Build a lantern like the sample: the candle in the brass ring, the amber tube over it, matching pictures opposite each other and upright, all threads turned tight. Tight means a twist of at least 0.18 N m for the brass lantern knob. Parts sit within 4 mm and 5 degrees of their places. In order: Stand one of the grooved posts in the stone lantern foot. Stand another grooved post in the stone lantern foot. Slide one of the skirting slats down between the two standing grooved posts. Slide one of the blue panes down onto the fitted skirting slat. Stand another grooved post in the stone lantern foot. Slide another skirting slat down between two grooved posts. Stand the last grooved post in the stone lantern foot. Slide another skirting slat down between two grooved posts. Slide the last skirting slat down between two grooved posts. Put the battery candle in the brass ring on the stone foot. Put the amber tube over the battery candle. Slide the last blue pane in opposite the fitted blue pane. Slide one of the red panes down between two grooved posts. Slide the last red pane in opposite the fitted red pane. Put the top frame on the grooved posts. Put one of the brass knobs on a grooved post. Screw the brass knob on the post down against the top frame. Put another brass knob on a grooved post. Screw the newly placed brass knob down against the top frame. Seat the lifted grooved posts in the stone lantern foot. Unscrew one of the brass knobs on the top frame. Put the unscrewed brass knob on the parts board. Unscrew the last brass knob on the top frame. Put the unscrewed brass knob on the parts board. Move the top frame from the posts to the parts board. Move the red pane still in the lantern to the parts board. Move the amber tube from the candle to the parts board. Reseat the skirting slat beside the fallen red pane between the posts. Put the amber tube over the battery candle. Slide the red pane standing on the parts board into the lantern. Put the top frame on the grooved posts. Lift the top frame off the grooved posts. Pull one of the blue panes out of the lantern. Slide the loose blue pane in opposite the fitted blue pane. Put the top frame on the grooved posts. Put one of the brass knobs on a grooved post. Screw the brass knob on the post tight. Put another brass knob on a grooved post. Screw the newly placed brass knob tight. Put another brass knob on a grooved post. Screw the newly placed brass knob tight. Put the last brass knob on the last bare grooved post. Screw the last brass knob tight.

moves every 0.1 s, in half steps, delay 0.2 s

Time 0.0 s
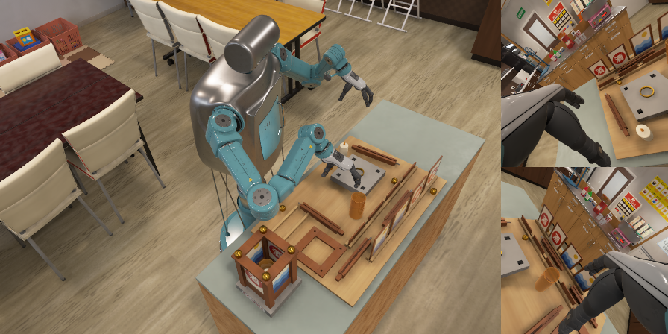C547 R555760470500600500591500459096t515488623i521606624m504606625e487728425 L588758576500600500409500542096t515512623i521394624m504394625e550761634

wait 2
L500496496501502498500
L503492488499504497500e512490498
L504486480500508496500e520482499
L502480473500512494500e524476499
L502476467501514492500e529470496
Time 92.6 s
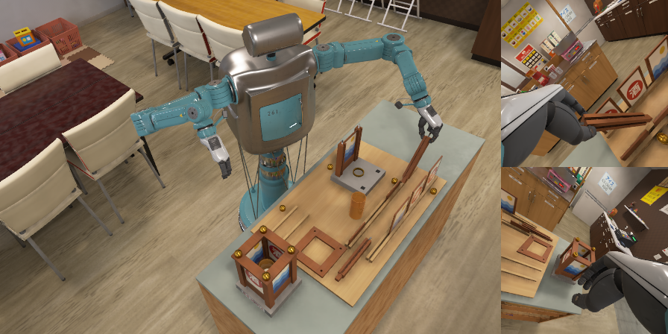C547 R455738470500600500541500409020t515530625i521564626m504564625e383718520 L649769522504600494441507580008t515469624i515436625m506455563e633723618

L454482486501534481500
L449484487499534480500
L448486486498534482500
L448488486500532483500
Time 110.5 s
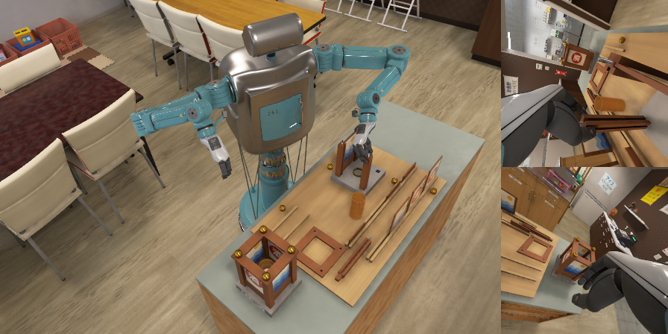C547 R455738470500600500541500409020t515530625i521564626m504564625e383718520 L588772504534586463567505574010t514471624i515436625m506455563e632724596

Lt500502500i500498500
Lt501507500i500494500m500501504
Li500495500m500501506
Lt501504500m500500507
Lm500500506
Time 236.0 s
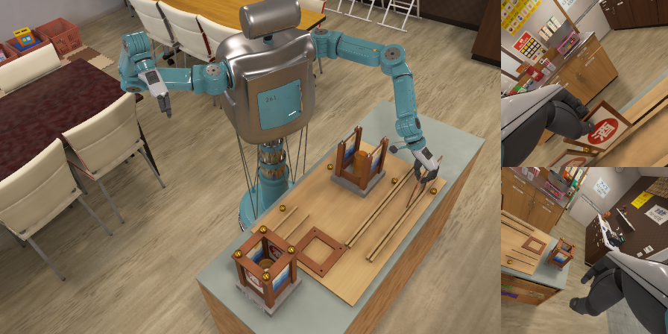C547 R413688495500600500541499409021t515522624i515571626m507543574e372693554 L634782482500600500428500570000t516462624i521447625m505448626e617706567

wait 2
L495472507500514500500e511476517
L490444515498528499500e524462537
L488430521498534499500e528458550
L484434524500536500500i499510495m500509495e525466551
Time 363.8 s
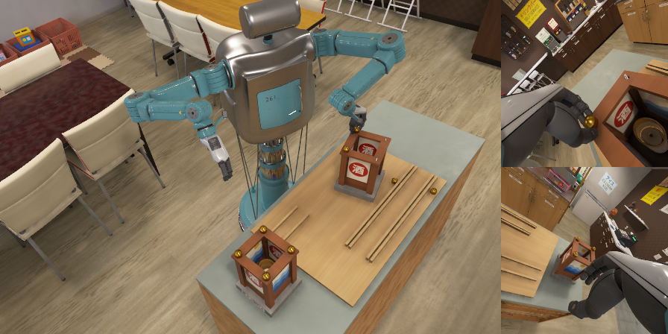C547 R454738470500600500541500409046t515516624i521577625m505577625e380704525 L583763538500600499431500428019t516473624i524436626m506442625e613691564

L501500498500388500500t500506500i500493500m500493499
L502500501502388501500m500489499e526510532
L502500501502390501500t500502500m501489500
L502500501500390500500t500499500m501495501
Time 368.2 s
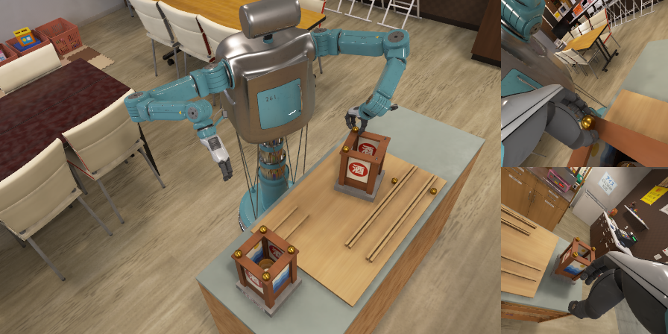C547 R454738470500600500541500409046t515516624i521577625m505577625e380704525 L583763537501600500555499416032t515477624i524430625m507429625e621695575

L499498502500390500500t500496500e528502597
L501500503500390500500t500499500
L501500503499390502500t500496500i500503500m500505500e516498603
L499500502499396502500
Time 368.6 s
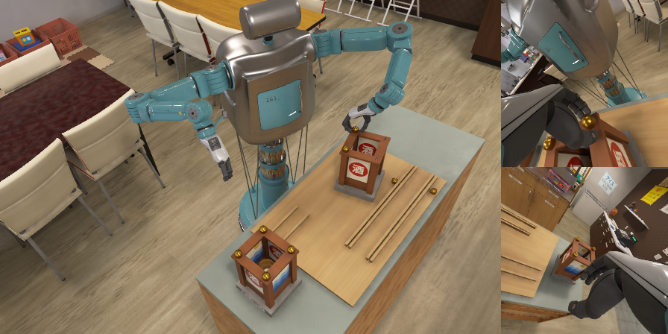C547 R455738470500600500541500409046t515516624i521577625m505577625e380705525 L583763538501600501598499483030t515476624i524431625m507430625e629697593

L498498499499436502500t500497500i500503500m500505500
L498498499499488502500t500497501i500503501m500499500e502512512
L501500498500544500500t500501500i500499500m500501499
L501502498501588498500t500495499i500501500m500503499
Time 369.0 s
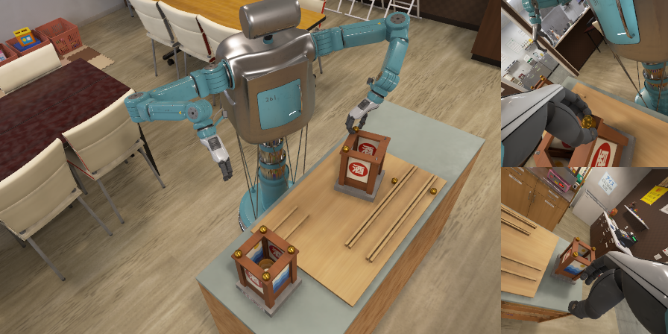C547 R454738470500600500541500409046t515516624i521577625m505577625e380705525 L583763538500600501587500548023t515472624i524434625m507434625e631697611

L499502497500608500500t501490497i499504498m500506498
L498500499500612500500t501488497i499505499m500507498
L498500499500612500500t500488496i499505498m499507497e472494397
L498500499500612500500t500488496
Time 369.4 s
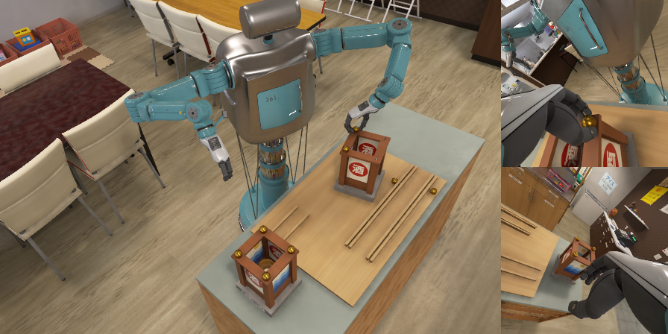C547 R454738470500600500541500409046t515516624i521577625m505577625e380704525 L583763538501600500600499498020t516470624i524435625m507436625e630698598

L499500497500612500500t500486495i499506498m499509497e462492412
L498500499501612498500t500486496e458482421
L500500500499612497500t499487496
L500498500499612497500e463482447
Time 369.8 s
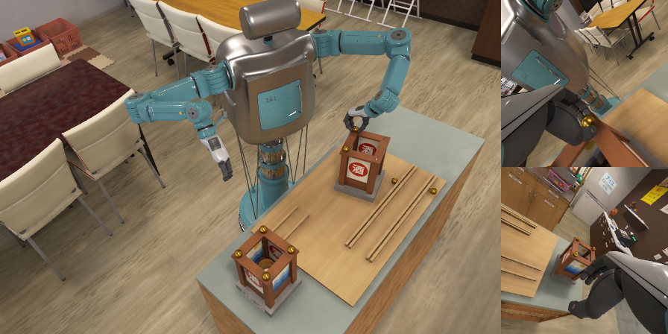C547 R454738470500600500541500409046t515516624i521577625m505577625e380705525 L583763538500600500567500426018t517469623i523435624m506436625e624698579

L500500500500610500500t499489497i500505499m501507498
L500500500500610500500t498492498i500503500m501506498e474486468
L497500501500610500500t498491498
L497500501500602500500t498493498m500504498e487484489
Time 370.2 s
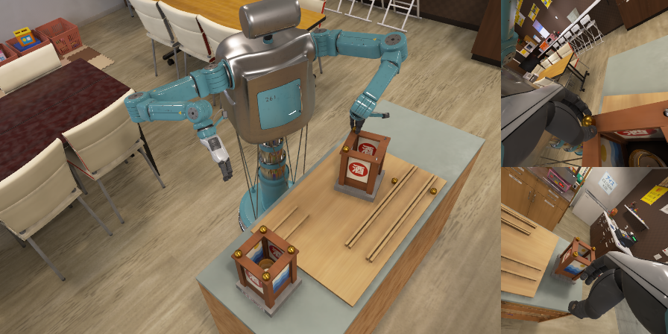C547 R454738470500600500541500409046t515516624i521577625m505577625e380704525 L583763538500600499491499400018t517469624i523436624m506437625e616694567

L500500500500564500500t500497499i500501499m500502499
L500500500500514500500t501500500i500499500m499500500
L500500500500454500500t501501500i500498500m500499500
L501500498500410500500t500501500i500498500m500498500
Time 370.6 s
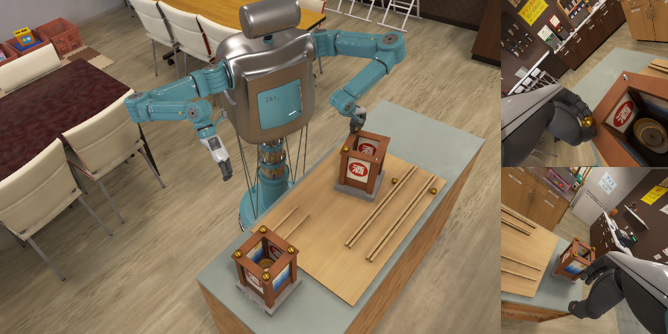C547 R454738470500600500541500409046t515516624i521577625m505577625e380704525 L583763538500600500430500428019t516470624i524436625m507436625e613692564

L503500499500392500500t500502500i500497500m500497500e517510517
L502500501500388500500t500504500i500496500m500496500
L500500500500388500500i500497500
L500500500500390500500t499503500m500497500e533508547
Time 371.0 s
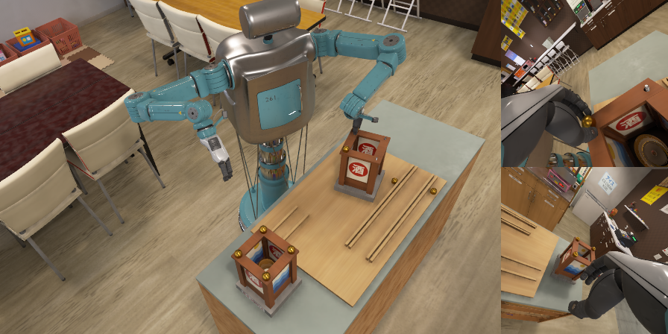C547 R454738470500600500541500409046t515516624i521577625m505577625e380704525 L583763538500600500475500403023t516472624i524434625m506434625e615694565

L502500501500390500500t499502500
L502500501500390500500t499502500i500499500e540502574
L501500503500390500500
L502498501500390500500t499499500i500501501m500501500e538502590
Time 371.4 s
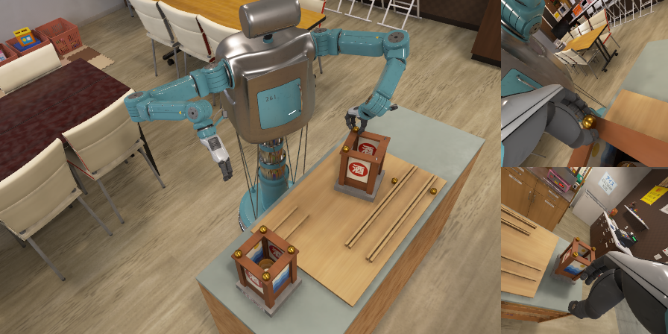C547 R454738470500600500541500409046t515516624i521577625m505577625e380704525 L583763537501600500554499416030t516475624i524431625m506430625e621696575

L502498501499390502500t500496500i500500501m500502500
L499500502499388502500t500498500
L499500502500388500500t500496500i500505500m500505500e514502600
L499500502500398500500t500497500i500506500m500505500
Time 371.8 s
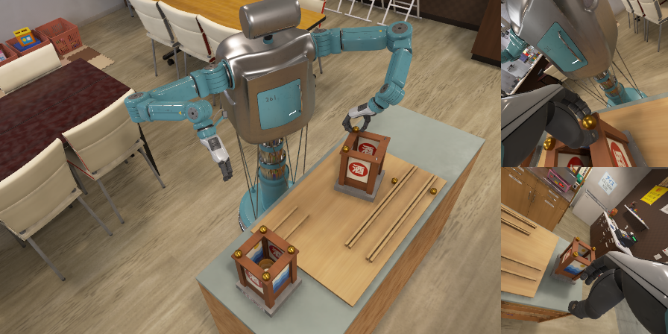C547 R454738470500600500541500409046t515516624i521577625m505577625e380705525 L583763538501600501598499482030t515475624i524430626m506430625e629697594

L498498499499438502500t500497500i500506500
L498498499499486502500t500499500i500501500m500500499
L501502498500544500500t500494499i500502499m500502499
L503502499501588498500t501488497i499505498m500504498e493492424
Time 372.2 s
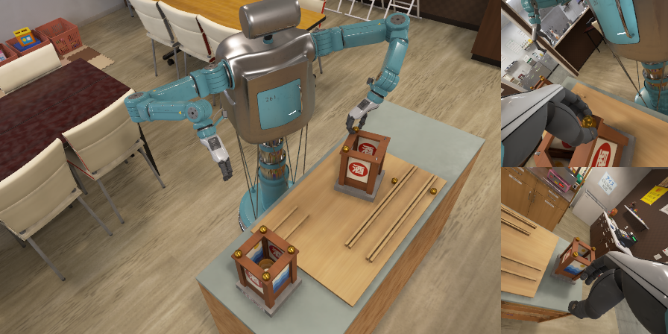C547 R454738470500600500541500409046t515516624i521577625m505577625e380704525 L583763538500600500588500548022t515472624i524435626m506435625e631698611

L501500498500608500500t501487496i499507498m500506498
L499500497500612500500t501488496m500507498e479494395
L498500499500612500500t500487496i499509498m500509497
L498500499500612500500e466494405
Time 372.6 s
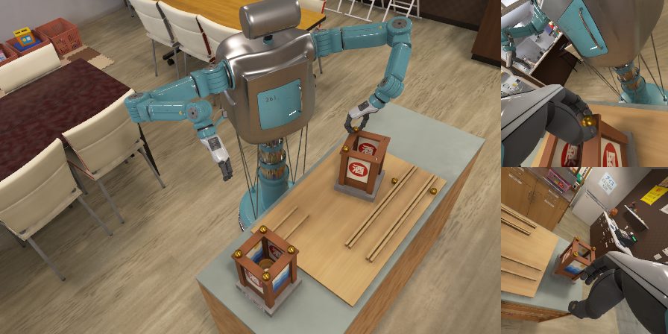C547 R454738470500600500541500409046t515516624i521577625m505577625e380705525 L583763538501600500600499499018t516469624i524436625m506435625e630697598

L498500499500612500500
L498500499501612498500i499507498m500507498e460494422
L500500500501612498500t499488497i499506498m500506498e461488435
L500500500500610500500t499490497i499505498
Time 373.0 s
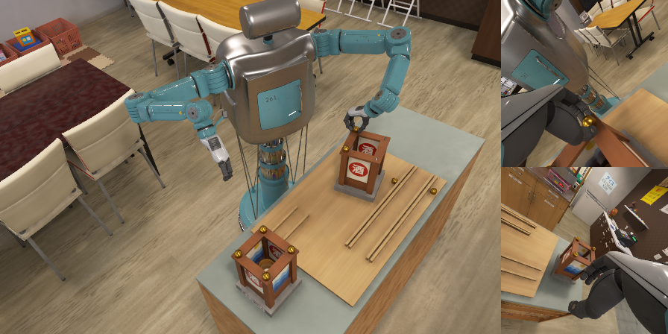C547 R454738470500600500541500409046t515516624i521577625m505577625e380705525 L583763538500600500574500433017t516469624i524437625m506436625e623696578

L500500500500610500500t499492498i499504499m500505499e469486460
L498500499498612499500t499492498i499503499
L497500501498612499500t499493498m499504498
L499500502500602500500e485486488
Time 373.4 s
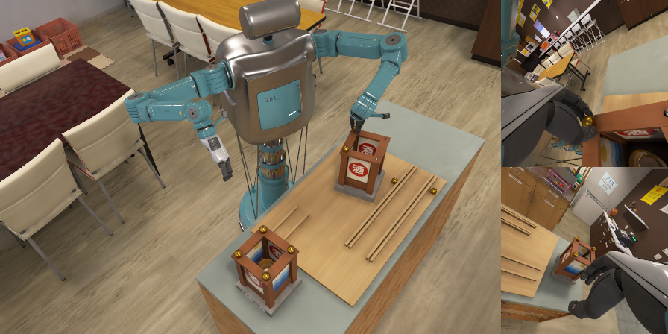C547 R454738470500600500541500409046t515516624i521577625m505577625e380705525 L583763538500600500491500400018t516469624i524437625m507436625e616694567

L500500500500564500500t499494498i499503499m500504498
L500500500500524500500t499493498
Lt499490498i499504499m500505499
Lt499488497i499506499m500506498
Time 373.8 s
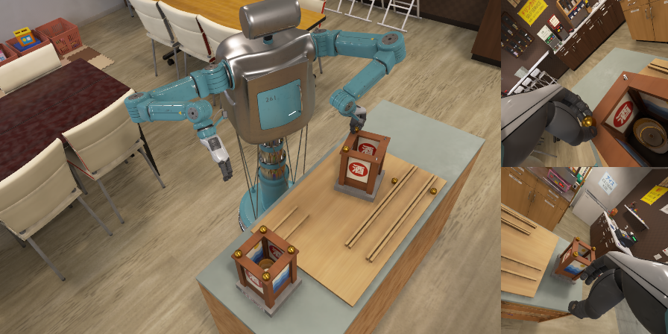C547 R454738470500600500541500409046t515516624i521577625m505577625e380705525 L583763538500600499430499429018t516470624i524437625m506436625e613692564

Lt500490497i499504499m500505498
L500500500500498500500t500497499i500501499m500502499
L500500500500488500500t500501500i500499500m500499500
L500500500500450500500t500502500i500498500m500499500
L500500500500412500500t500502500i500498500m500498500
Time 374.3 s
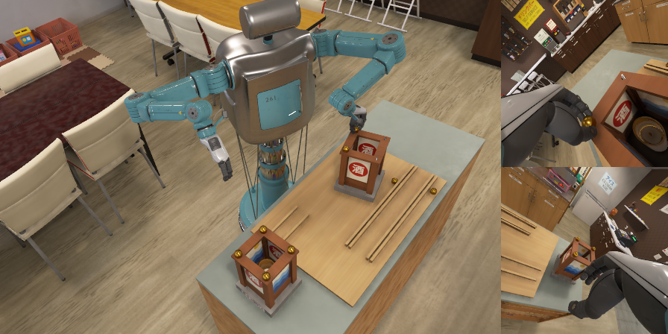C547 R454738470500600500541500409046t515516624i521577625m505577625e380705525 L583763538500600499429499430019t516470624i524437625m506436625e613692564

L501500498500392500500t500503500i500498500m500498500e517512517
L503500499500390500500t500505500i500495500m500495500
L502500501500390500500e528508537
L501500503500390500500
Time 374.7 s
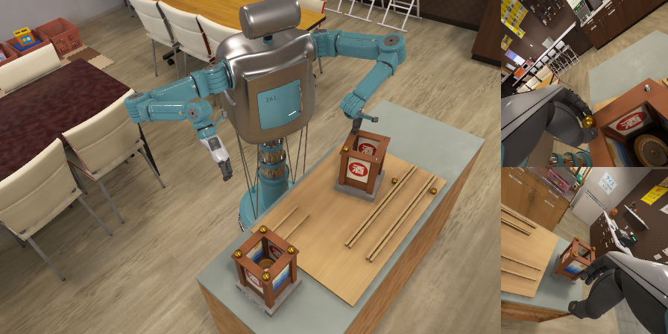C547 R454738470500600500541500409046t515516624i521577625m505577625e380704525 L583763538500600499476499403024t516473624i524434625m506434625e615694566

L502500501500388500500e537504560
L500500500499390502500m500499500
L502500501500390500500
L501500503500390500500e536506589
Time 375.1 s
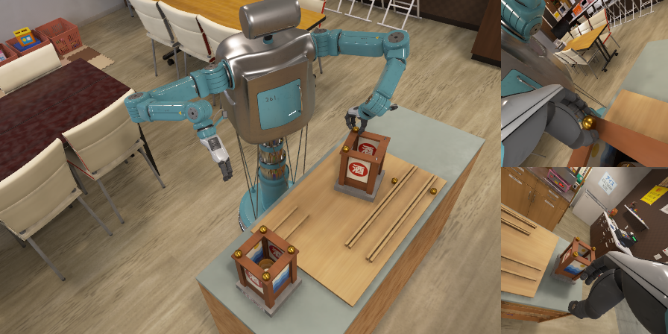C547 R454738470500600500541500409046t515516624i521577625m505577625e380704525 L583763538501600500546499411032t515476624i524430625m506430625e622696575

L501500503500390500500t500495500i500503500m500502500
Re500502500 L500498500499390502500t500498500i500502500e523500599
L499500502499388502500t500496500i500505500m500504500
L499498502499396502500t499497500i500505500m500504500
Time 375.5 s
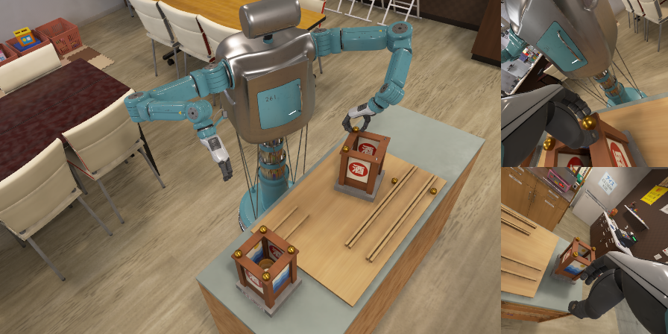C547 R454738470500600500541500409046t515516624i521577625m505577625e380704525 L583763538501600500598499482031t516476624i524430625m506430625e629697594

L498498499499438502500m500504500
L498498499500488500500t500501500i500501500m501500500
L501502498501544498500t501495499i500503499m500502499e498492463
L501502498500588500500t501488497i499506498m500505498
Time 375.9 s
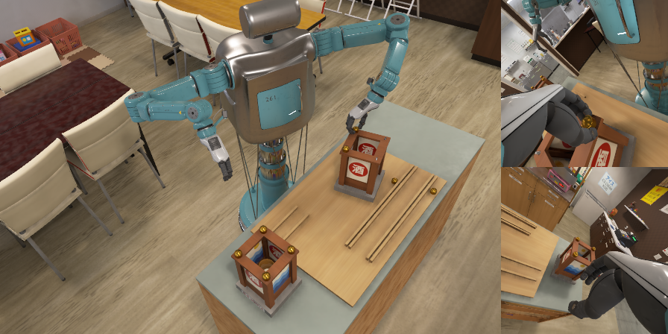C547 R454738470500600500541500409046t515516624i521577625m505577625e380704525 L583763538500600500588500548022t515472624i524435626m506434625e631698611

L501500498502608501500t501484495i499508497m499507497
L499500497502612501500e479496395
L499500497500612500500t500487496i499509498m500507498
L498498499500612500500e466494405
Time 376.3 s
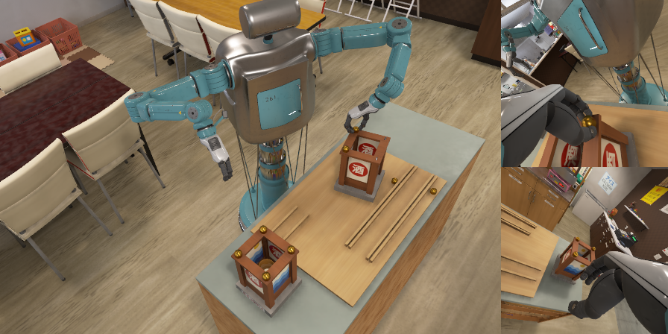C547 R454738470500600500541500409046t515516624i521577625m505577625e380704525 L583763538501600500600499498018t516469623i524436625m506436624e630698598

L498500499500612500500i498508498
L498500499500612500500e461492424
L498500499498612499500
L500500500499612497500e463484447
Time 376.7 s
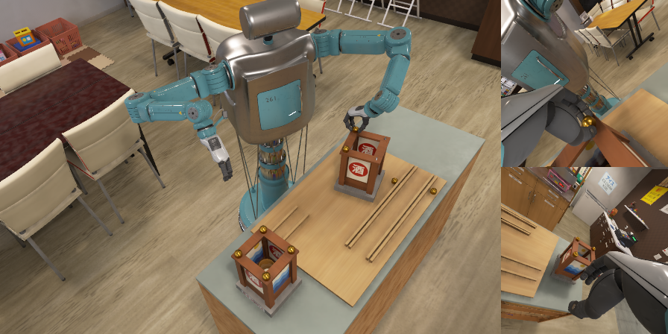C547 R454738470500600500541500409046t515516624i521577625m505577625e380705525 L583763538500600500567500426017t516469623i524437625m506436625e623697578

L500500500499612497500t500488497i499507498m500505498
L500500500501610498500t500489497e474482468
L500500500500610500500i499506498
L500500500500604500500t500492498i499504499m500503499
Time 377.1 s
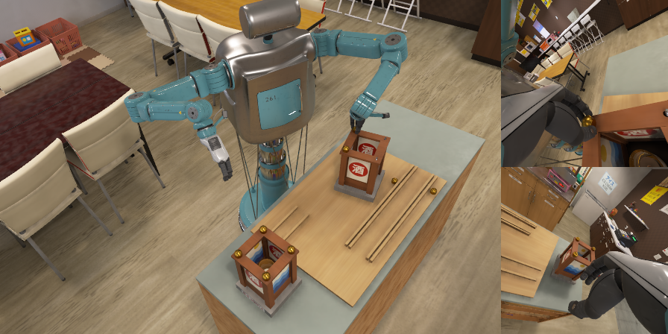C547 R454738470500600500541500409046t515516624i521577625m505577625e380704525 L583763538500600499491499400017t516469624i524437625m506436625e616695567

L499500502500564500500t500497500i500501500m500501500
L497500501500512500500t500501500i500499500m500499500e496490499
L500500500500454500500t500501500i500499500
L501500498500410500500t500502500i500498500m500498500
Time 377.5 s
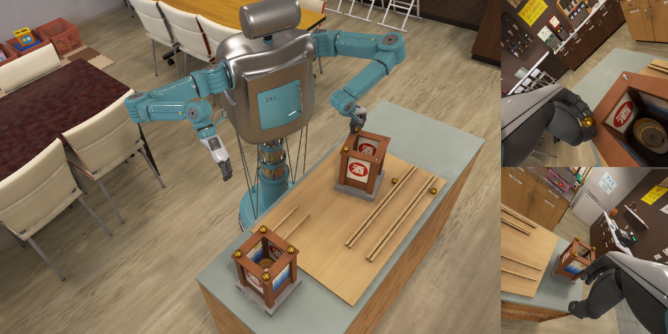C547 R454738470500600500541500409046t515516624i521577625m505577625e380705525 L583763538500600500430500429018t516470624i524437625m506436625e613693564

L503500499500392500500t500502500i500498500m500497500e519516518
L502500501500388500500t500504500i500494500m500495500
L500500500500388500500t500504500m500495500e527510534
L500500500500390500500t500504500m500497500
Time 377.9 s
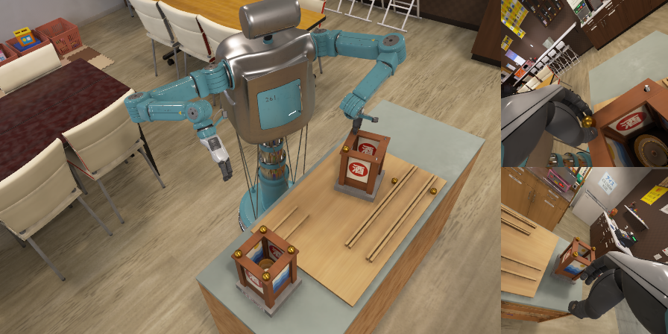C547 R454738470500600500541500409046t515516624i521577625m505577625e380705525 L583763538501600500476500403023t516472624i524435625m506434625e615694565

L502500501500390500500i499499500e537504560
L502500501499390502500t499501500
L502500501500390500500
L501500503500390500500e538504590
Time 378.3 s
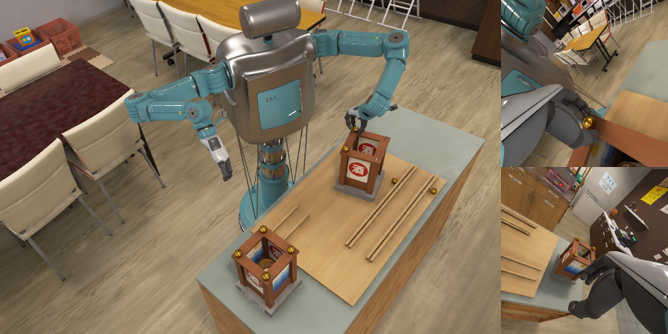C547 R454738470500600500541500409046t515516624i521577625m505577625e380704525 L583763538501600500554500416032t516476624i524429625m506429625e621696575

L501500503500390500500
L499498502500390500500t500498500i500502500m500502500e523502601
L499498502500388500500t500496500m500501500
L500500500500390500500t500498500i500502500
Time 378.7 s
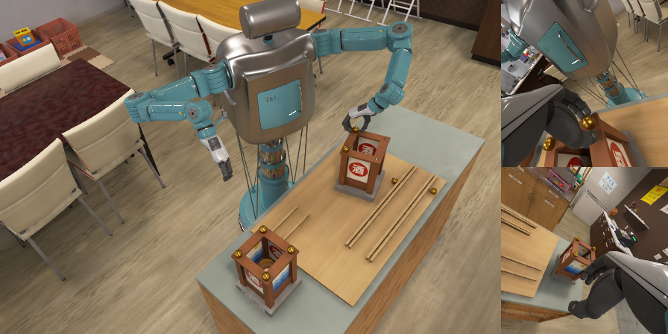C547 R454738470500600500541500409046t515516624i521577625m505577625e380705525 L583763538501600501598499482032t515477624i523430625m506429625e629697594

L500500500499402502500t500496500i500505500m500504500e502498578
L498500499499414502500t500496500i500505500
L498498499499430502500m500504500e500514543
L498498499499462502500t500500499i500501500m500499500
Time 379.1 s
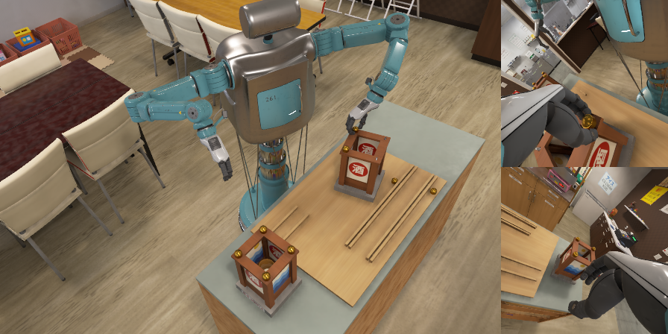C547 R454738470500600500541500409046t515516624i521577625m505577625e380705525 L583763538501600501582499557027t515474624i523432625m506431625e631698613

L502500501500500500500t501495498i500503499m500501499e503516503
L503502499501542498500t501490497i499505498m500503498e505516483
Re501502498 L503502499501572498500t501494499i500504499m500502499e504520463
L501500498500592500500m500502500
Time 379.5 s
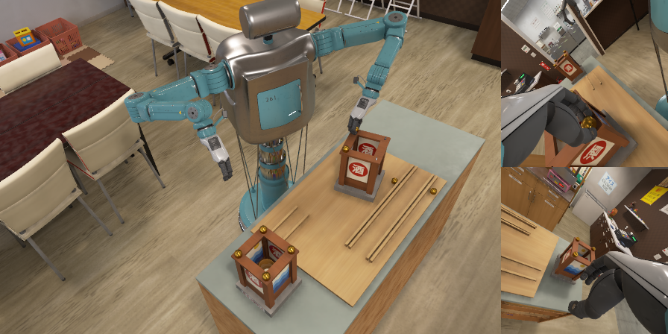C547 R454738470500600500541500409046t515516624i521577625m505577625e380705525 L583763538500600501563500578022t515471624i524435626m506434625e631700618

L501500498499604502500t499494499i499504499m500503500
L499500497500610500500t499493498i499505498m500504499
L499500497500612500500t499491497i499506498m500505498e485496402
L499500497500612500500t499489497i499506498m500505498
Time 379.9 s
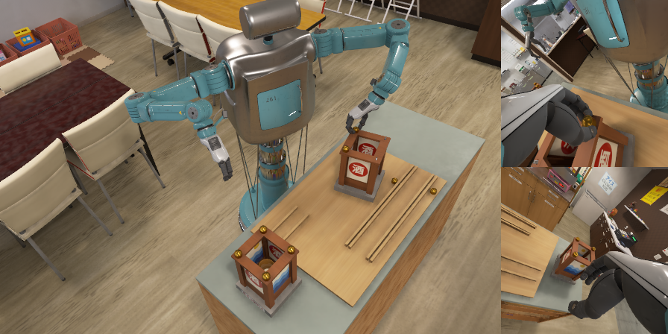C547 R455738470500600500541500409046t515516624i521577625m505577625e380705525 L583763538500600501596499526019t516469623i524436625m506435624e631703606

L498500499500612500500t499488496i499507498m500506498
L498500499499612497500e465490409
L501500498499612497500t500487496i499507498m500507498e463482419
L500500500499612497500e460482426
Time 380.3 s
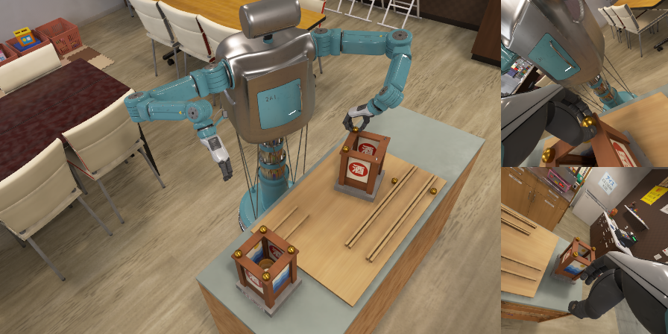C547 R454738470500600500541500409046t515516624i521577625m505577625e380704525 L583763538500600500585500448018t516468623i524437625m506435624e627703586

L500500500499612497500
L500500500498612499500e464478449
L500500500500610500500t499490497i499506499m500505498e465462458
L500500500501610498500t499491498i499505499e469450469
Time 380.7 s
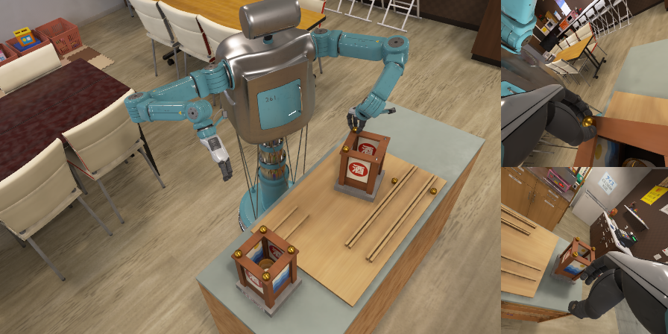C547 R454738469500600500541500409046t515516624i521577625m505577625e380704525 L583763537500600499519499402017t516469623i524438625m506436625e619700570

L499500502500610500500e477460482
L499500502500582500500t499489497
L499500502500538500500t499487496i499506498m500506498
hold
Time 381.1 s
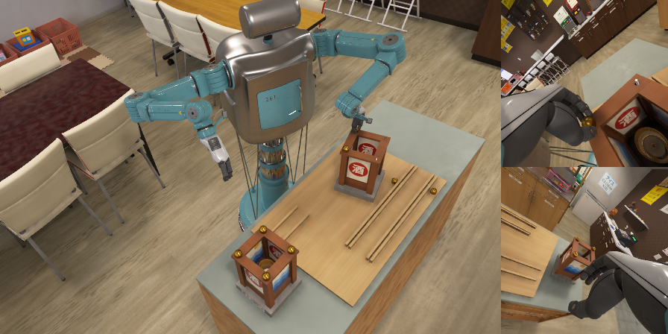C547 R454738470500600500541500409046t515516624i521577625m505577625e380704525 L583763537500600499442499419018t516469624i524438625m506436624e613692564

L500500500500500500500t499492498i499503499m500503499
hold
L500500500500498500500t499496499i500501499m500502499
L500500500500496500500t500499500i500501500m500501500
L500500500500468500500t500501500i500499500m500499500
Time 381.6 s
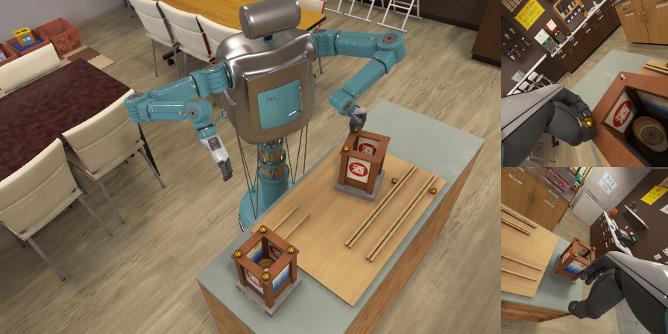C547 R454738470500600500541500409046t515516624i521577625m505577625e380705525 L583763538500600499429500430018t516469624i524438625m506436625e613691564

L500502500500426500500t500502500i500499500m500498500e506504507
L502502501500398500500t500502500i500498500m500498500
L503500499500390500500t501503500i500497500m500496500
L502498501500388500500t501505500i500494500e529510535
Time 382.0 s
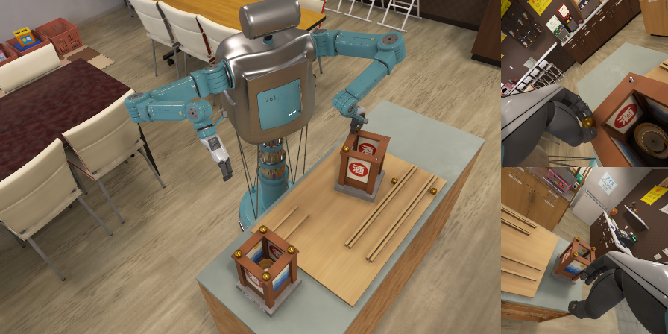C547 R454738470500600500541500409046t515516624i521577625m505577625e380705525 L583763538500600499449500414022t515472624i524436625m506434625e613692564

L502500501500388500500t500504500m500497500
L500500500500390500500e536506555
L500500500500390500500
L502498501500390500500e540506578
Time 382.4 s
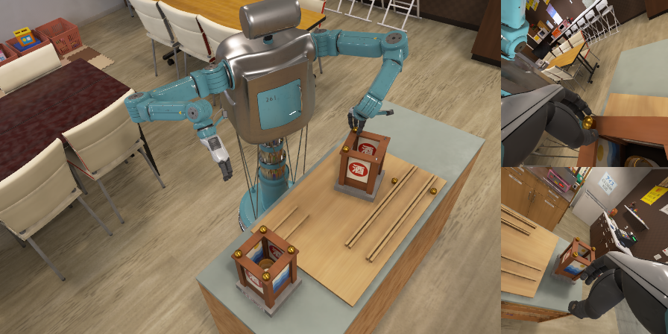C547 R454738470500600500541500409046t515516624i521577625m505577625e380705525 L583763538501600500529500404030t516476624i524431625m506431625e619695571

L501500503500390500500
Re501500498 L502500501500390500500e532502594
L502500501500390500500
L499500502500390500500t500498500e519502600
